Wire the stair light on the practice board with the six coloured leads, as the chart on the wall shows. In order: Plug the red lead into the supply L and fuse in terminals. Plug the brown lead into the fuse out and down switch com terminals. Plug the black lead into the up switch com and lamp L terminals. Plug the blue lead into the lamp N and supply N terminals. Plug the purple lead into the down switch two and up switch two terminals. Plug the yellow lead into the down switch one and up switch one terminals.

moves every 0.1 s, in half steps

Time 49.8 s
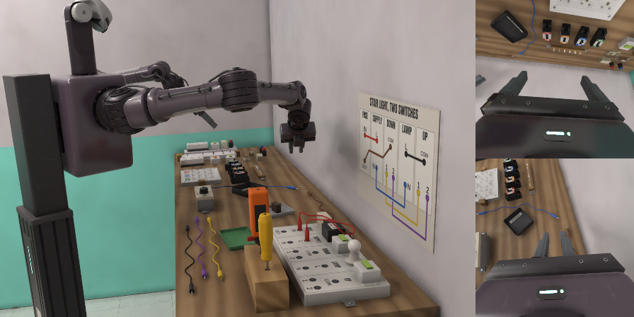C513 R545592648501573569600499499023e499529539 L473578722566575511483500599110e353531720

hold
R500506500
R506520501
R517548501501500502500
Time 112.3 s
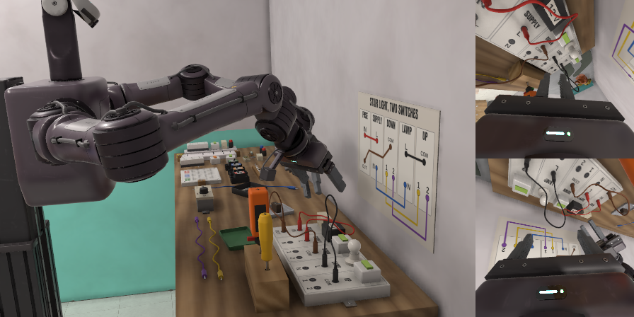C513 R544580506549575544433500574092e459535421 L543597538506575434581458460019e466527614

R507484517500524500500 L506494568514540438500
R502492506500510500500 L504494567518540440500
L504492567521540441500e472466538
L505492569524540441500
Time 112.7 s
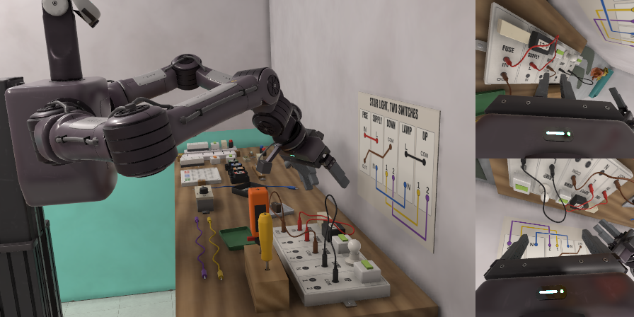C513 R546577508554575538442500582110e462534424 L545595555524577441533436430021e459520625

L506494570525542443500e473484535
L505494569527542444500e473500539
L506494570531540446500e473508542
L505492569534540446500e473508539
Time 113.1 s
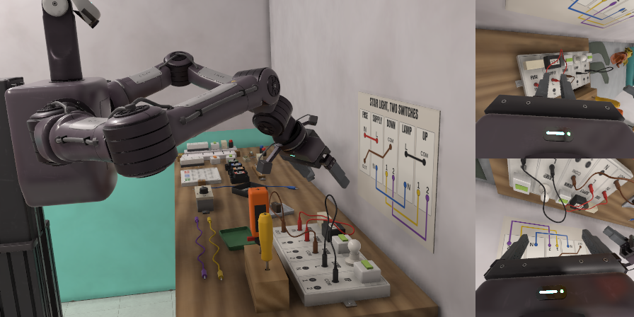C513 R546577508554575538442500582110e462534424 L547594570539576448483450415021e452518635

L503494570538540449500e473506535
L505492569539540450500e473512535
L504492564538536456500e475516531
L503494555535530462500e478510524
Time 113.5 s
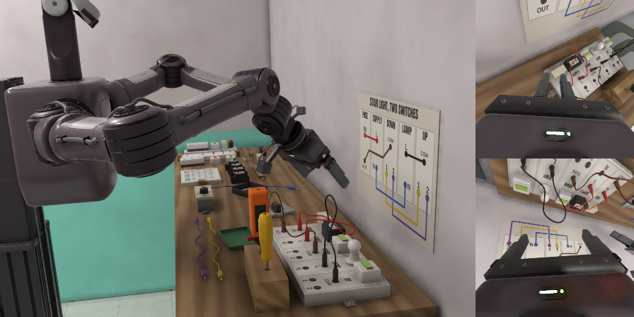C513 R546578508554575538442500582110e462534424 L548593583551573455450483415021e445519643

L501496535524520475500e489506512
L499496517513512487500e496504505
hold
L498498501
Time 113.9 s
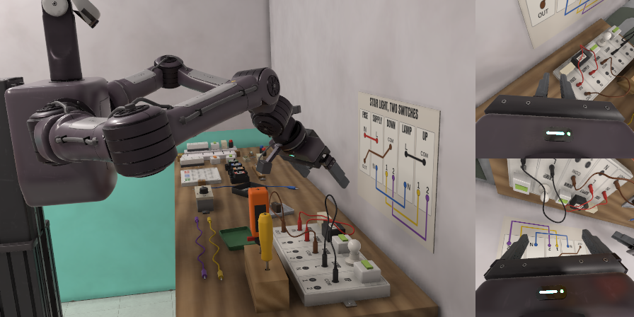C513 R546578508554575538442500582110e462534424 L549593588556572458440500420021e442520646

hold
hold
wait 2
L498500497
R496500498
